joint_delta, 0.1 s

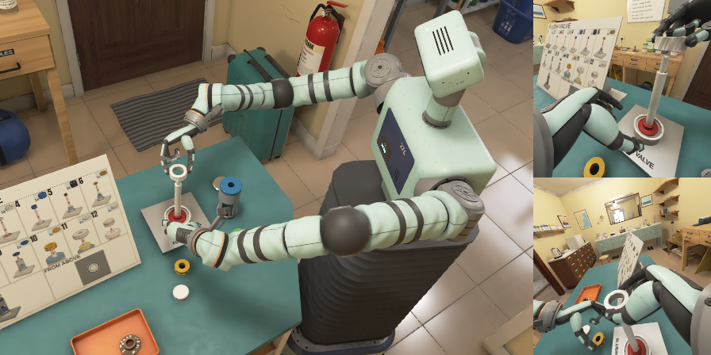R joints 59 27 -25 80 81 -60 72, 628 -6 224, -4 87 -50, 100 4 0, 23, tips 13 15 104, 13 63 106, 5 38 52. L joints 107 40 -136 75 59 25 106, 621 71 107, -12 -70 -71, -98 18 -1, 42, tips 13 -2 105, 13 -77 105, 6 -37 62. Torso joints 281. Base. Camera 667 737 1105, -21 -61 -76, -98 16 15

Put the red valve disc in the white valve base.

R499499500500499500500485t501509499i501492499m500500500 L480575519532342568531501t500501500i500500500m500500499 B500500500
